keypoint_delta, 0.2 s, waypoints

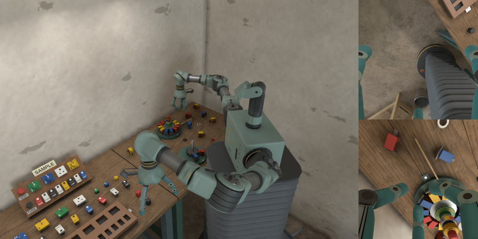R -12 1015 1702, 0 100 -1, -24 -1 -97, 38, tips 0 -27 147, 23 14 147, -23 13 146. L -113 779 689, 0 100 0, -61 0 79, 142, tips 0 82 147, 71 -41 147, -71 -41 147. Base. Camera 1159, -1 55 84, 100 2 0

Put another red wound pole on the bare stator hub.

R538526560517499493481500509t500500500i500500500m500501500 L500500500 B500500500
